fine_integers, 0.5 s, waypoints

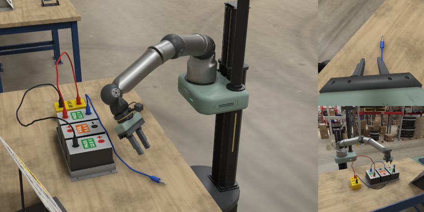R 516 533 933, -38 42 -83, 75 66 0, 36. Base. Camera 939 1844 1824, -31 -83 -46, -94 34 0
51578,53320,93260,-10598,-23454,-3228,3625,0,0,0

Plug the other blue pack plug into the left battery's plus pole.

51460,60806,90764,-12397,-19884,-5712,3625,5,-12,0
